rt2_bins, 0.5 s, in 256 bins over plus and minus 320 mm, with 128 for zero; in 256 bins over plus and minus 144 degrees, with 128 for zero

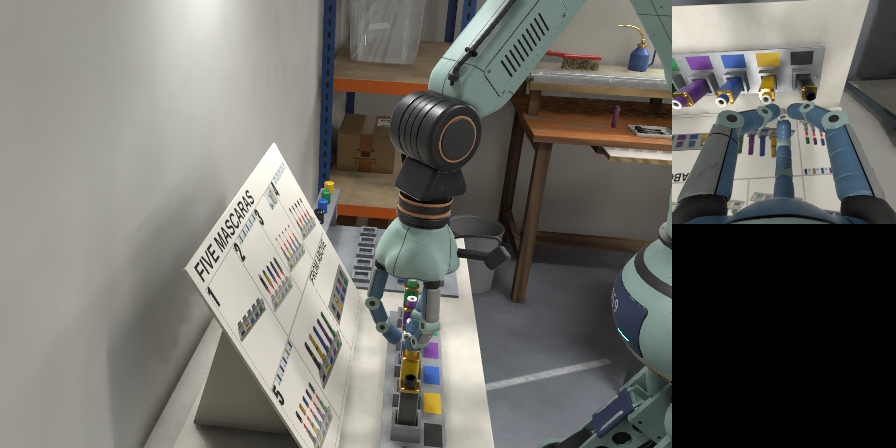R 416 301 120, 3 4 -100, 52 85 5, 11, tips 0 -14 146, 12 6 146, -11 6 146. Base. Camera 430 977 559, 10 -91 -41, -99 -13 4

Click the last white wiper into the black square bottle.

0 125 141 126 128 128 130 241 128 128 128 128 128 128 128 128 128 128 128 128
